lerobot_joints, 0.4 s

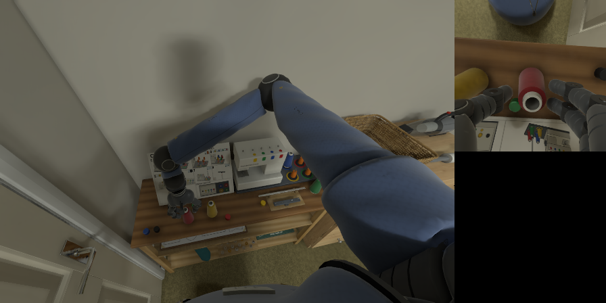R joints 86 10 -114 111 -69 -13 101, 542 92 92, 0 0 -100, 2 100 0, 52, tips 0 -38 177, 15 37 178, -15 37 178. Torso joints 822. Base. Camera 137 -21 880, 68 -15 -71, -22 -98 0
{"j1.pos": 85.7, "j2.pos": 9.5, "j3.pos": -113.7, "j4.pos": 111.5, "j5.pos": -68.6, "j6.pos": -12.8, "j7.pos": 101.5, "grip.pos": 34, "thumb_x.pos": 0.0, "thumb_y.pos": -37.8, "thumb_z.pos": 176.7, "index_x.pos": 15.2, "index_y.pos": 36.6, "index_z.pos": 177.8, "middle_x.pos": -15.2, "middle_y.pos": 36.9, "middle_z.pos": 178.2, "t1.pos": 822.0, "forward.pos": 0.0, "left.pos": 0.0, "turn_left.pos": 0.0}

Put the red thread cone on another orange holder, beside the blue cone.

{"j1.pos": 85.5, "j2.pos": 9.5, "j3.pos": -113.8, "j4.pos": 111.4, "j5.pos": -68.4, "j6.pos": -13.2, "j7.pos": 101.3, "grip.pos": 29, "thumb_x.pos": 0.0, "thumb_y.pos": -32.8, "thumb_z.pos": 176.8, "index_x.pos": 15.2, "index_y.pos": 31.6, "index_z.pos": 177.8, "middle_x.pos": -15.2, "middle_y.pos": 31.9, "middle_z.pos": 178.2, "t1.pos": 822.0, "forward.pos": 0.1, "left.pos": 0.1, "turn_left.pos": 0.0}
